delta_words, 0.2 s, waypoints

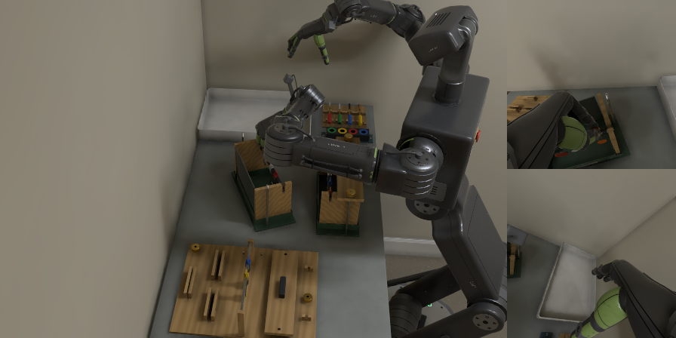R 163 1060 1701, 0 100 0, -92 0 39, 96, tips 15 -12 123, 21 106 124, 4 106 125, -13 107 122, -28 104 102. L 24 1232 1500, -15 95 29, 91 2 41, 0, tips 15 -39 124, 17 -52 126, 7 -44 69, -10 -41 61, -22 -40 55. Base. Camera 1390, -1 67 74, 100 1 0

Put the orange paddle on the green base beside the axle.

R right 0 L left 3 down 2 near 1 tipaway 0t501494498i501505499m500500500r500500500l500500500 B500500500
